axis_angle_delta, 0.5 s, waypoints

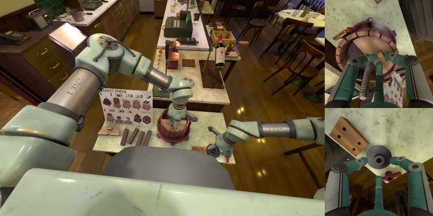R 328 -284 714, 0 0 -100, 31 -95 0, 59, tips 0 -37 146, 33 19 146, -32 19 146. L 415 -35 822, -3 1 -100, -100 4 3, 19, tips 0 24 146, 11 -7 146, -13 -6 145. Base. Head 5 54. Camera 99 5 1389, 58 6 -81, 9 -100 0

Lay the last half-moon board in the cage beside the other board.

right position: 0.0 0.0 0.0; rotation: -1.00 -0.03 -0.03 0.1; gripper: 5.9; thumb: 0.0 0.0 0.0; index: -0.1 0.0 0.0; middle: 0.0 0.0 0.0
left position: -1.9 3.7 9.0; rotation: 0.01 -0.03 1.00 16.0; gripper: 3.4; thumb: 0.0 0.1 0.0; index: 1.1 -0.5 0.1; middle: -0.8 -0.6 0.2
base: 0.0 0.0 0.0
